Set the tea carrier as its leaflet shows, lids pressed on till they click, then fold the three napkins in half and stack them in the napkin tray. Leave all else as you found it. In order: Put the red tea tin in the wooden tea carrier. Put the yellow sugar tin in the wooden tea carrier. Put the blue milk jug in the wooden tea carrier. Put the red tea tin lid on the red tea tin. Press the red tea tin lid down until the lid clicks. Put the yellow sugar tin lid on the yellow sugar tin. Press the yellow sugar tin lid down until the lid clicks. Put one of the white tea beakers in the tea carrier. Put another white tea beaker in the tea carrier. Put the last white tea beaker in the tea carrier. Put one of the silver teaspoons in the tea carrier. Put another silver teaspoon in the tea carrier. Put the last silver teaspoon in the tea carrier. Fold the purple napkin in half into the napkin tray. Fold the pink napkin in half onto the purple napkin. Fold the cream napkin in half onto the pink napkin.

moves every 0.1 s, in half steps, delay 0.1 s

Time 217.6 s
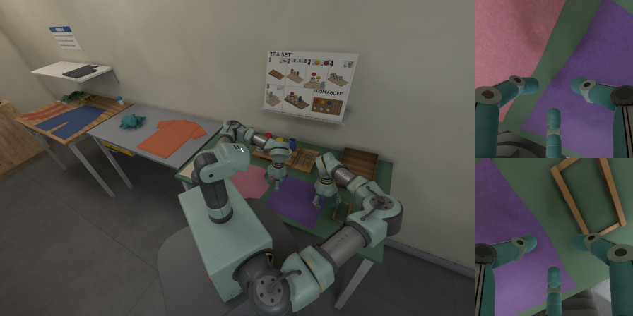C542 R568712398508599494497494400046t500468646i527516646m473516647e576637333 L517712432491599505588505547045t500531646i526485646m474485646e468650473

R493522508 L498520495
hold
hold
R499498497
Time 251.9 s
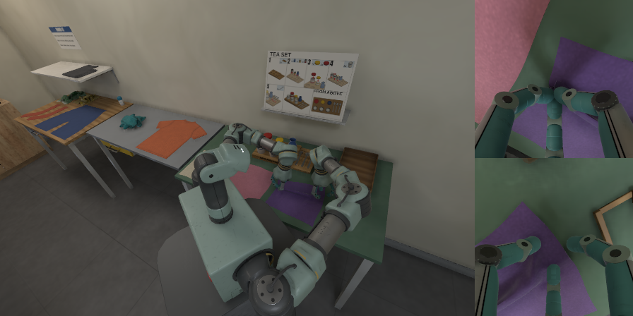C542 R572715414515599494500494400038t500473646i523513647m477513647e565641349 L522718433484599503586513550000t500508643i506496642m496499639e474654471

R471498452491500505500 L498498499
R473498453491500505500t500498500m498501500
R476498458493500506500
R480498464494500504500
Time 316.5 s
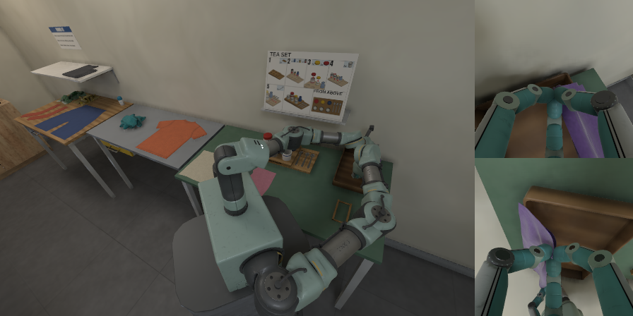C542 R619699424530589534439491579000t500490643i505504642m495503641e576651337 L645700471564565541575457450000t500508643i506496642m496499640e537651448

R466520517498504510500 L468518515505498519500
R466520515499504508500 L468518515506496517500
R466520517501504509500 L466520515504494517500
R466520515501504509500 L466518517504494517500t500477484m525513478
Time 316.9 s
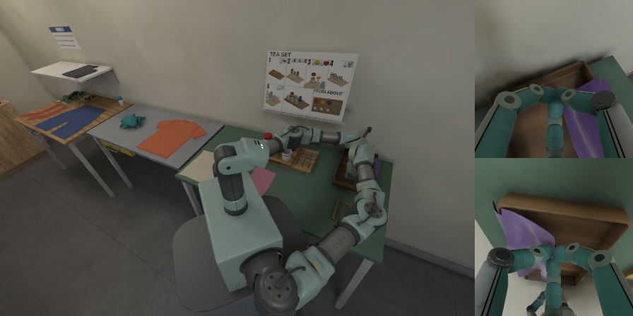C542 R613704427526591532441489580000t500490643i505504642m495503641e573653341 L640704474556570544580467450000t500507643i505498642m496499640e537650448

R464520516499504508500 L466518517504496517500t500505504i504497505m494495507
R464520514499504508500 L464518516506496517500t500503504i503498505m495496507
R466520517499504508500 L464520514506494517500t500500502i501499503m497496505
R466520517499504508500 L466518515506494517500t500496501i497501501m501500502
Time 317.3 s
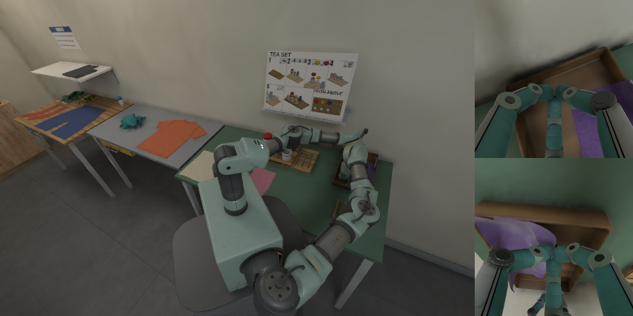C542 R607708431522592531444486581000t500490643i505504642m495503641e570655345 L634708477548574548584476452003t500511646i508496646m492496646e536650449

R469516514499504508500 L471516512505494515500t500495500i496502500m504502500
R478510506 L480508507t500495500i496502500m504502500
L487502501502498505500t500494497i492505496m507504496
L494498498t500495497i493504496m506504496
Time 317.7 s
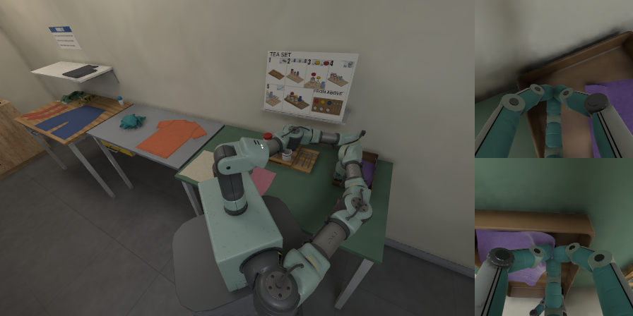C542 R603711433519593530446484583000t500490643i505504642m495503641e567656349 L630711480541576551587484454000t500507648i507496648m493496648e537650448

Lt500495497
Lm506503497
hold
L497496497499500497500t500495498
L500494494496498494500t500498499i497502498m503502498
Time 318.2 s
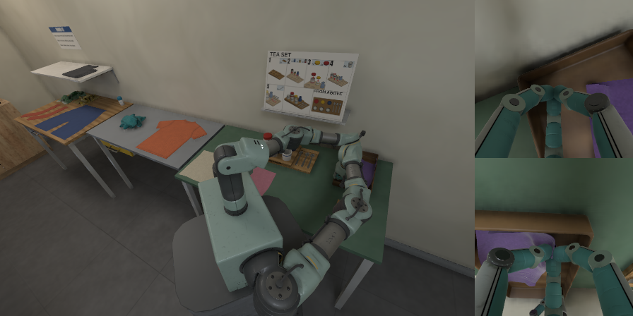C542 R603711433519593530446484583000t500490643i505504642m495503641e567656349 L630711480540576551587485454000t500507647i506496647m493496647e537650448

L504494491492494493500t500503499i503499499m498499499
L505492487491492490500t500505499i505498499m496498499
L506494485489492489500t500505500m496498500
L508492486490492487500t500505500i505497500m495497500
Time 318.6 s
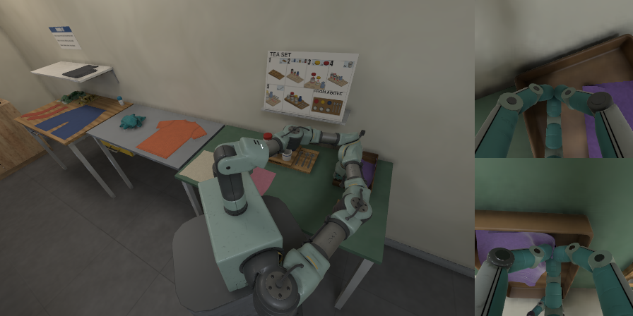C542 R603711433519593530446484583000t500490643i505504642m495503641e567656349 L631711479542576549588480457003t500510646i508495647m492495646e537651448

L507494488490492487500t500506500i506496500m494497500
L507494488490492487500
L507494488488492487500t500505500i505497500m495497500
L508492486488492487500
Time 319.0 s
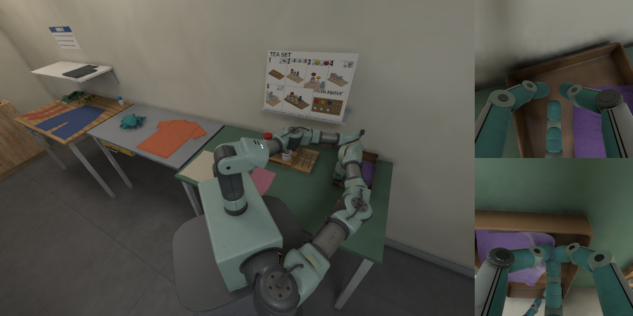C542 R603711433519593530446484583000t500490643i505504642m495503641e567656349 L633710477545576547588471463017t500517646i514492646m486492646e537651448

L508492486490492487500t500505500i504498500m496497500
L508492486490492487500i503498500
L508492486490494487500t500505500i505497500m496497500
L506494485488494487500
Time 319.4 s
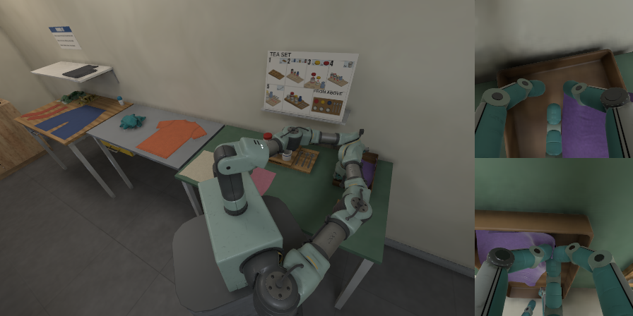C542 R603711433519593530446484583000t500490643i505504642m495503641e567656349 L635710475548576544587462469027t500522646i518489646m481489646e536652449

L505494487490492487500t500505500i505497500m495497500
L507494488490492487500
L508494486490492487500t500504500i504498500m496498500
L508494486490494487500t500503500
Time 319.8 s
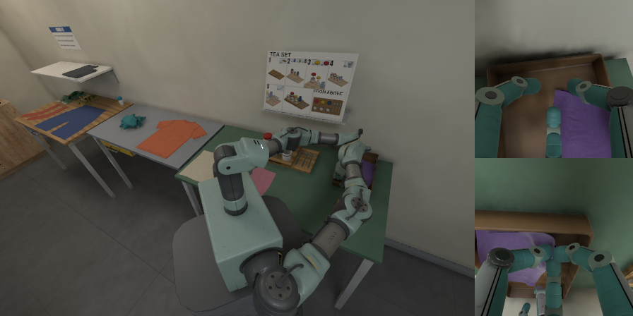C542 R603711433519593530446484583000t500490643i505504642m495503641e567656349 L637709473552575541585454476038t500527646i524486646m477486646e536653449

L505496487491494490500m498499500
L504500491494496493500
L500506494
L500512496499498497500
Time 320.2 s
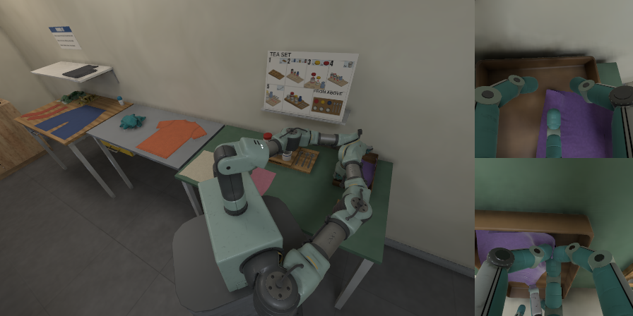C542 R603711433519593530446484583000t500490643i505504642m495503641e567656349 L638709472555574539583448481044t500530646i526485646m474485646e535654449

L498514495
L498516495
L497512497
hold
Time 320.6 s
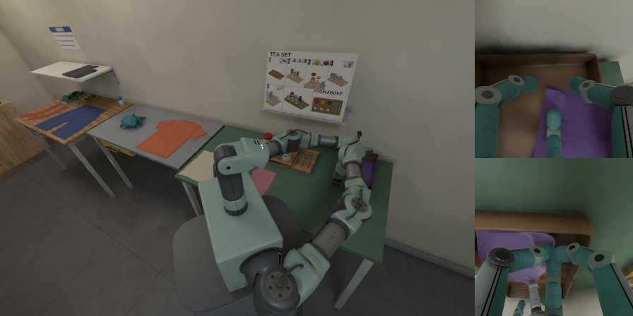C542 R603711433519593530446484583000t500490643i505504642m495503641e567656349 L639712471556573539583447483044t500530646i526485646m474485646e536656449

hold
hold
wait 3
L495494496
hold
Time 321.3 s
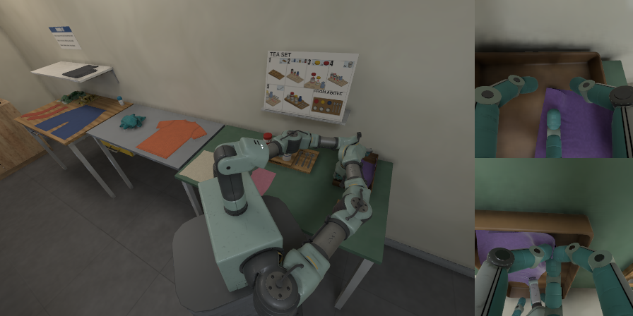C542 R603711433519593530446484583000t500490643i505504642m495503641e567656349 L639713471556573539583447483044t500530646i526485646m474485646e536657448

hold
hold
L497498497
L497500497
L493502502
